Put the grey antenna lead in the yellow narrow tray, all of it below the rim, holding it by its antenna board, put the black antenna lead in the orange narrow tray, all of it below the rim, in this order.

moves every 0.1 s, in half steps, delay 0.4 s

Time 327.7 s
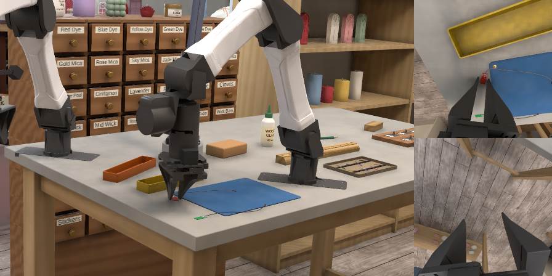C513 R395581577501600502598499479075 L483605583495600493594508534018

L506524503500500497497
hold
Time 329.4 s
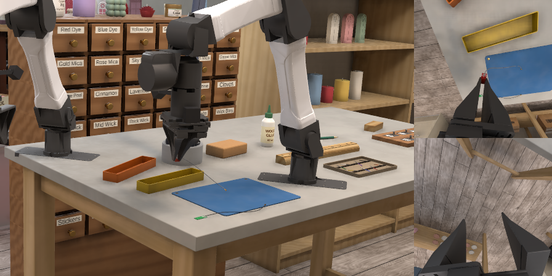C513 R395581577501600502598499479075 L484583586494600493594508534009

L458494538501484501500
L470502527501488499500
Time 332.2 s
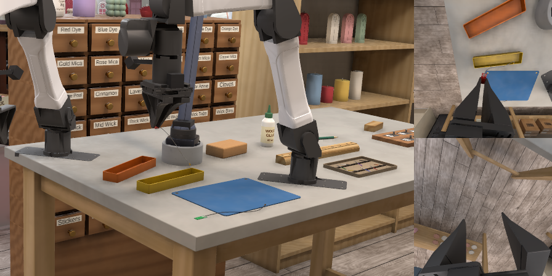C513 R395581577501600502598499479075 L471571600492600494586510550009

hold
L497506503
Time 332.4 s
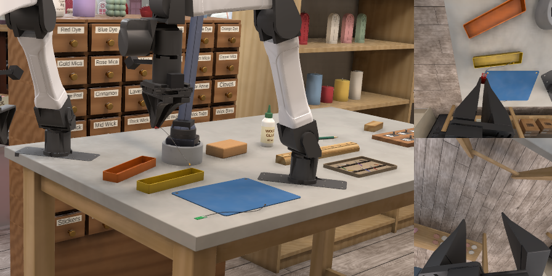C513 R395581577501600502598499479075 L471571600492600494586510550009

L496514504500500500500
L497526506
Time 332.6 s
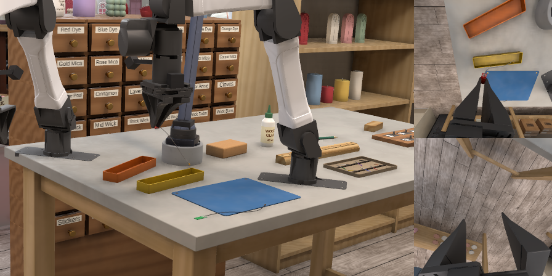C513 R395581577501600502598499479075 L471571600492600494586510550009

L500540503500500500500
L499546501500504500500
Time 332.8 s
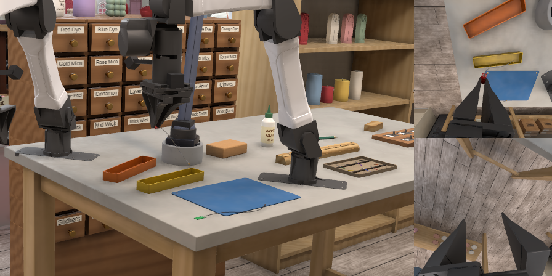C513 R395581577501600502598499479075 L471571600492600494586510550009

L497546497497510500500
L497540495491518498500
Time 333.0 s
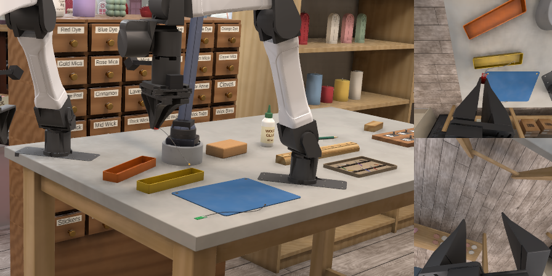C513 R395581577501600502598499479075 L471573600492599494586510549009

L500540492488526495500
L500538492488530492500
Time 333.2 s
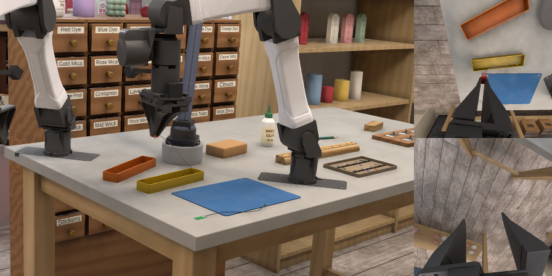C513 R395581577501600502598499479075 L471577600493600494587509549009

L500536492488534492500
L498532490485534492500
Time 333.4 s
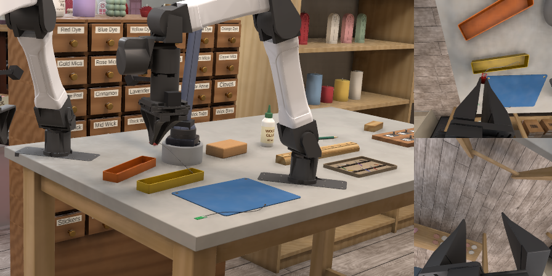C513 R395581577501600502598499479075 L470581600492599493589510545009

L498532490484534494500
L498534490484530497500
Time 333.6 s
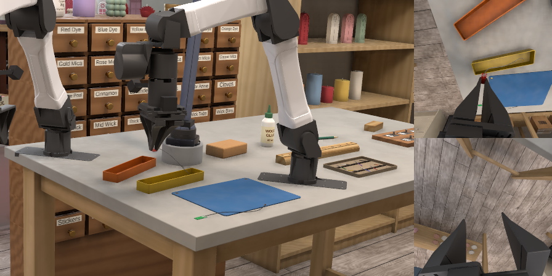C513 R395581577501600502598499479075 L470584599493599489592510537009

L501536490486526498500
L503534494489520498500
